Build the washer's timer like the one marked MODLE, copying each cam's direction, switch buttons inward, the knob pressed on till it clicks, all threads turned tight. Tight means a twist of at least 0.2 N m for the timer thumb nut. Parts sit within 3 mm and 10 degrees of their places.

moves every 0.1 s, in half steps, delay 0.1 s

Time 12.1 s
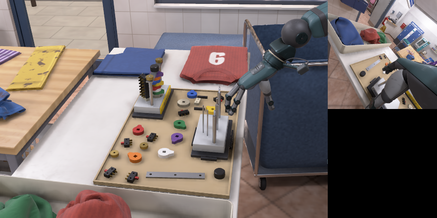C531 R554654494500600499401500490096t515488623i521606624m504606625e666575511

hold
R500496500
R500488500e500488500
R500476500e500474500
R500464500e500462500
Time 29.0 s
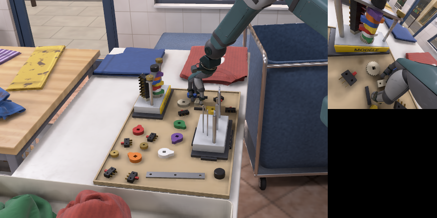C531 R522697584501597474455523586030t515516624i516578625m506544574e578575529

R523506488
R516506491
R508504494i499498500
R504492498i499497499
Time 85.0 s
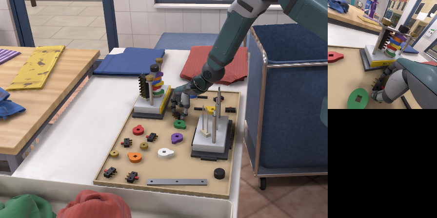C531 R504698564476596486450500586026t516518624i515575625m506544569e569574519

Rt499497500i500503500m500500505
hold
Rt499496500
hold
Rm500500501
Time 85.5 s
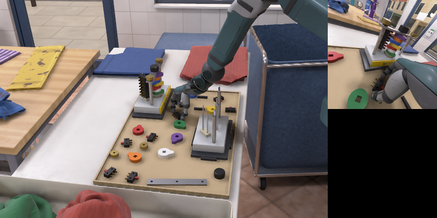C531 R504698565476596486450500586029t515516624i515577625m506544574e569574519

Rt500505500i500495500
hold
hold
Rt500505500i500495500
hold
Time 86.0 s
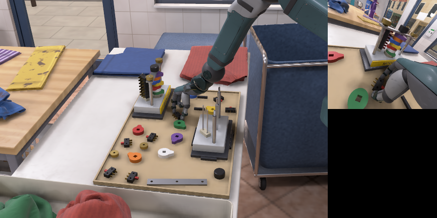C531 R504698564476596486450500586024t516519625i515572625m506543574e569574519

Rt500505500i500495500
Rt500502500i500499500
Rt500506499i500496499m500500499
Rt500510498i501492498m500500497
Rt500512498i501490498
Rt500511498m500500497
Rt500508499i501493499m500500497
R502490495500498500500t500505499i500496499m500500497
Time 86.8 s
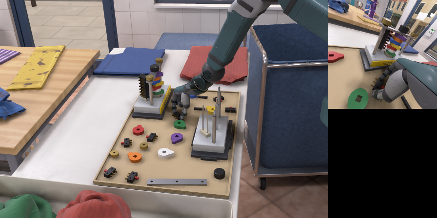C531 R504698564476596486450500586020t516521624i515569625m506543571e569574519

R508472483m500500497
R517446464500496500500m500500497
R527424441500494500500
R534412422500492500500t500506499i501494499
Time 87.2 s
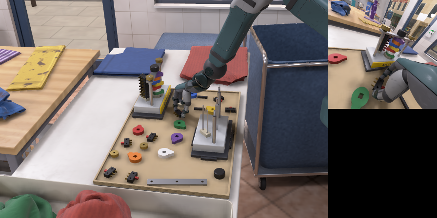C531 R505693561476596486449500586021t515521624i515570625m506544568e572568517

R539406412500490500500t500507499i501493499m500501499
R543406406499488498500t500508499i501492499m500501498
R543410401499488498500t501509499i501491499
R543418401499488498500t501510498i501490498m500501498
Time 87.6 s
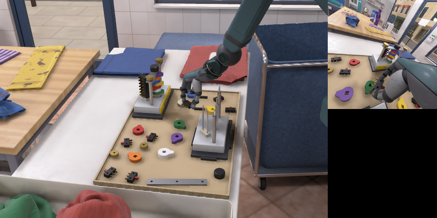C531 R514674544477596485443499582021t515521624i515570625m506544566e583549503

R542428400499486498500t501511498i501489497m500500498
R535452413497488499500
R523488440497492499500m500500499
R509510466
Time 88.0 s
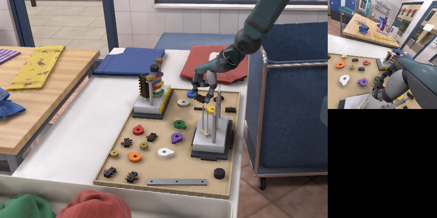C531 R523659525479596483436500577021t515521624i515569625m506545563e597537489

R503512481500496500500t501509498i502492498
R501504491500498500500t500506499i501495499
Rt501505499i501496499m500500501
Rt500505499m500499502
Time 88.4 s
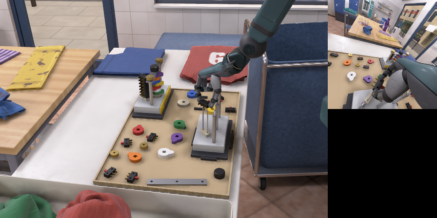C531 R524661520479596482434500575021t515521624i515570625m506545563e598536488

Rm500499503
hold
hold
R503502501498502501500
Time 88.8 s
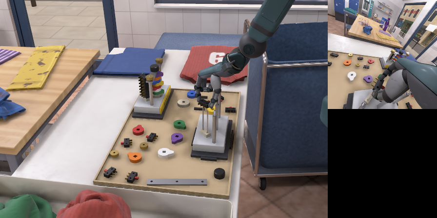C531 R524661520479596482434500575021t515521624i515570625m506544566e598536488

R503504501496506502500
R503508503495508504500
R502512504495510504500
R501520502
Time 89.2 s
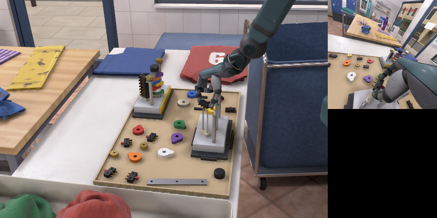C531 R525662520477595481437501578021t515521624i515570625m506544566e597537488

R501526502498502501500
R500532500
R500536500
R500548500
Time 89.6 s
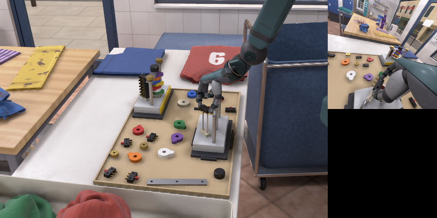C531 R525667521476595480439502579021t515521624i515570625m506544566e593539491

R500558500
R500554500
R500542500
R503522501
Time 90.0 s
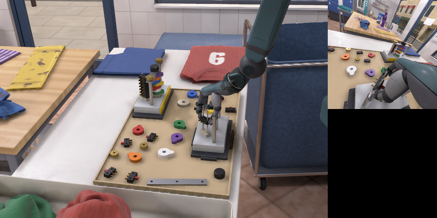C531 R524678521476595479439502579021t515521624i515570625m506544566e584545496

Rt501505500m500500501
R500500500
R500500500
Rt501504500i500496500
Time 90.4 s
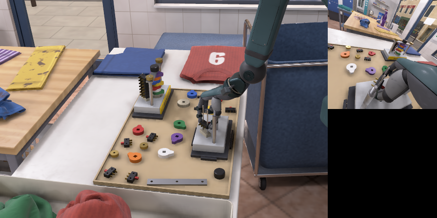C531 R525680521476595480439501579021t516521625i515570625m506544567e581547497

Rt500501500i500499500
Rt500499500i500501500
Rt500497500i500503500
Rt500495500i500505500
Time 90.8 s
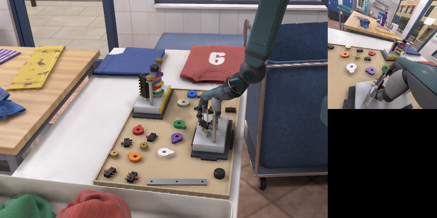C531 R525681521476595480439501579022t516520625i515571625m506544567e581548497

hold
Rm500500503
Ri500502500m500500505
Rm500500505
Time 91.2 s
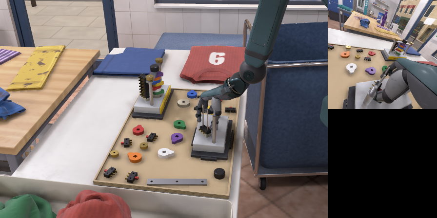C531 R525680521476595480439501579029t516516625i515576625m506544567e581548497

Rm500500504
Ri500501500m500500503
hold
R500496500
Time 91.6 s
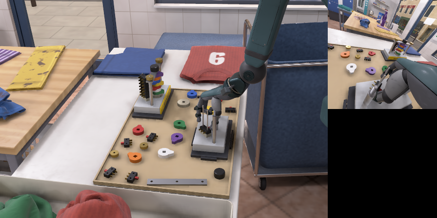C531 R525680521476595480439501579030t516515625i515577625m506544574e581547497

R500474500
R500448500
R500434500
R497434499
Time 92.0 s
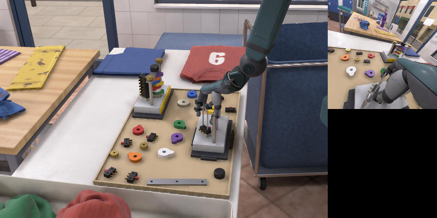C531 R525673521476595480439501579030t516515625i515577625m506544574e586544495

R480450500503492497500
R461472501506484493500
R444498502511476489500
R431518501513468486500
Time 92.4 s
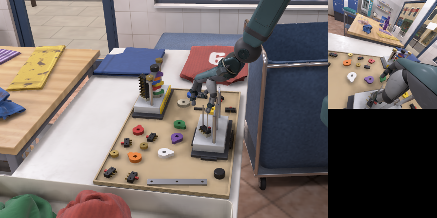C531 R520665521480596481433501575030t516515625i515577625m506544574e592539490

R415530499522454480500
R399538497528440475500
R386546496532426469500
R378550495536418467500
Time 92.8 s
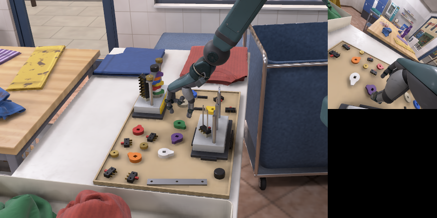C531 R502672522501600494411504546030t516515625i515577625m506544574e580547493

R378552495537414469500
R380554494533414471500
R385554495530422474500
R394550495525432481500
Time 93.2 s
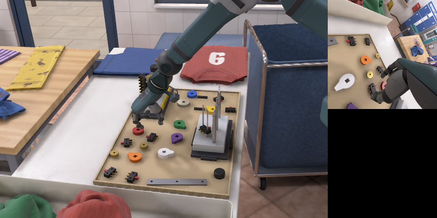C531 R477682522519595526403522490030t516515625i515577625m506544574e561566494

R418538496517452489500
R445528497510472493500
R469514498506486498500
R485506500
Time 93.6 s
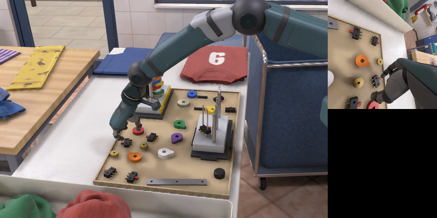C531 R462690523517590541413533464030t516515625i515578625m506544574e550586494

hold
hold
R500500500500500500500
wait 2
R498518501
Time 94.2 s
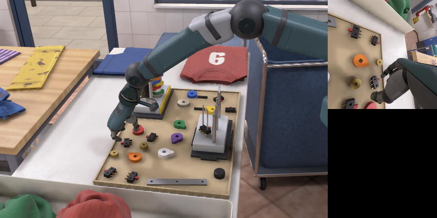C531 R461690523517589542413533463030t516515625i515578625m506544574e549588494

R497534503
R497532503
R498518501
hold
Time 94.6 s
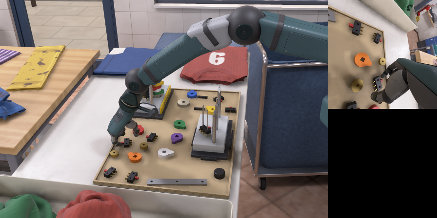C531 R460695523517589542413534463030t516515625i515578625m506544574e548592494

R502502499
R511502500
R522502500
R526502500
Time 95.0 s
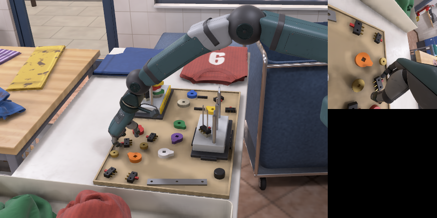C531 R461696523516589542413533463030t516515625i515578625m506544574e548592494

R523502499500502500500
R515502500
R506498500
R498482501
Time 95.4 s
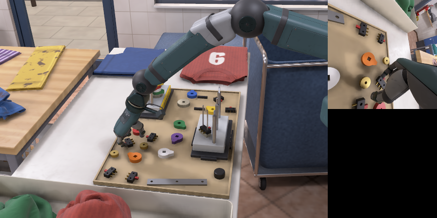C531 R465696523516589542413533464031t516515625i515578625m506544574e549588494

R493466503498504501500
R494470507489530511500
R496486510479558522500
R497496512469576530500
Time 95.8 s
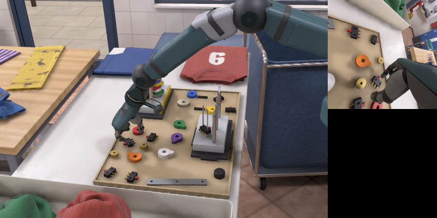C531 R464691523517592535407527475030t516515625i515578625m506544574e551585494

R499498513465582535500
R504500514462582538500
R504498514458580539500
R505500511456578540500
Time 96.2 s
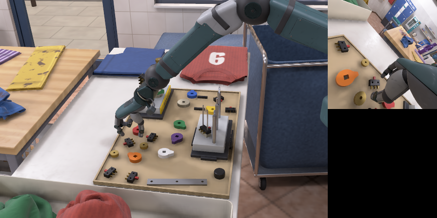C531 R464691525503600502404502528030t516515625i515578625m506544574e553580497

R505502511454574541500
R509504511453568542500
R508506509454562541500
R505504507464546533500
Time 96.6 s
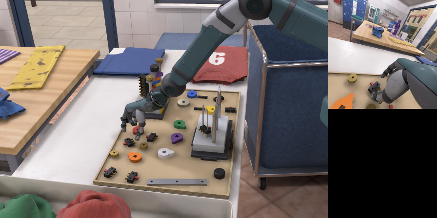C531 R464691526468592477432495573030t516515625i515578625m506544574e555578499

R502504506473532522500
R502502504485518511500
R502502504493508505500
R501500502
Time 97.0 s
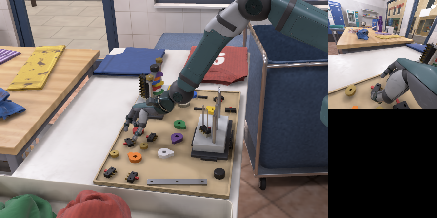C531 R463691527450581470449500586030t516515625i515578625m506544574e555579500

hold
hold
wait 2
R494514496
R490530491500498500500
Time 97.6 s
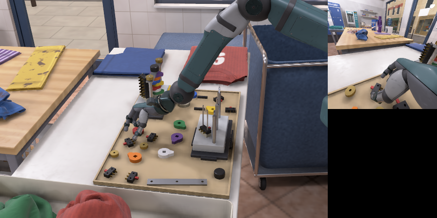C531 R464691527449581470449500586030t516515625i515578625m506544574e555579500

R491536493
R497530497
R500518500
R500508500
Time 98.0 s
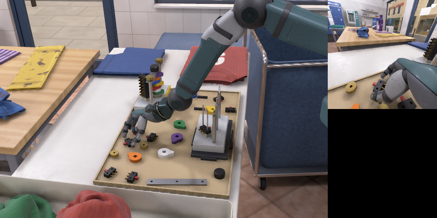C531 R462698526450581470448500586030t516515625i515578625m506544574e553585500

hold
R500502500t499501499
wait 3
R501502502
R501504502
hold
hold
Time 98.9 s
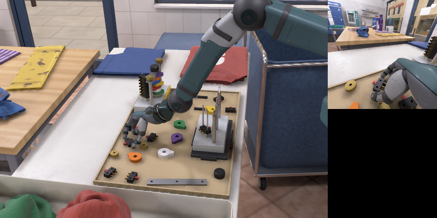C531 R462699526450581470448500586030t516516624i515577625m506544574e552586501

Rt499505500i499495500
hold
Ri500495500
Rt500504500i500494500
hold
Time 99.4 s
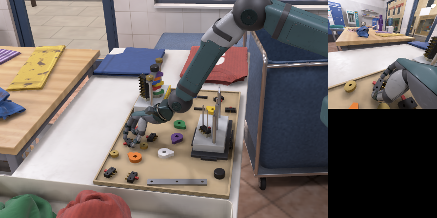C531 R462698526449581470448500586026t516519624i515576626m506544574e552586501

Rt499504500i500494500
Rt499504500i500493499
Ri500493499
Rt500499500i500497499
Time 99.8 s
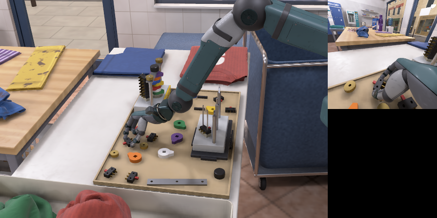C531 R462698526449581470448500586021t516522624i515572626m506544574e552586501

Rt499503499i500494499
Rt500507498i501491498m500500497
Rt500510498i501488498
Rm500500497
Rm500500497
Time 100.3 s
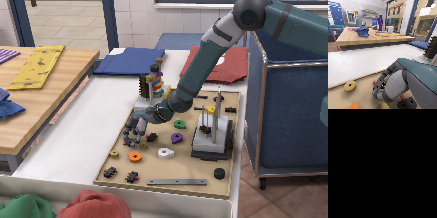C531 R462698526449581470448500586020t516523624i515572625m506544572e552586501

R504494498502496495500m500500497
R509476496507490486500m500500497
R520456496516476471500t500508499i501491498m500500497
R536444493528456453500t500507499i501492498m500500497
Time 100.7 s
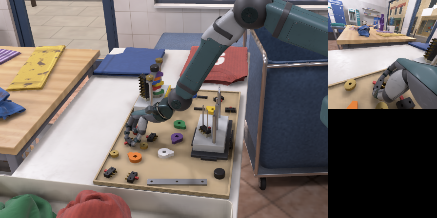C531 R463697526454584470446500584020t516522624i515571626m506544569e553583500

R546444491532440441500t500506499i501493498m500500497
R548448490530428437500t501508499m500500497
R545454489525420437500t501509499i501492499
R543460488519414438500t501510498i501491498m500501498
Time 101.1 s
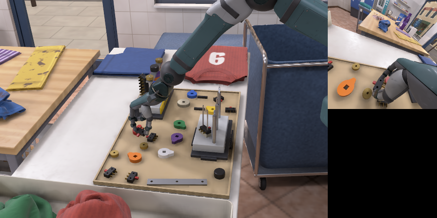C531 R473687525499598480419511558020t515522624i515571625m506544565e559571498

R542466487512410441500t501510498i501490498
R542468487504408444500
R545470488497408447500
R547472489490406450500
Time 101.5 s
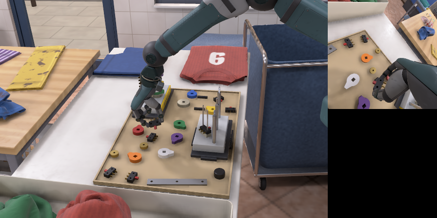C531 R484679523544589505410544504020t515522624i515571625m506545563e558572497

R549474488482406453500
R550474490476406454500
R554472490469408457500
R557470491461410458500
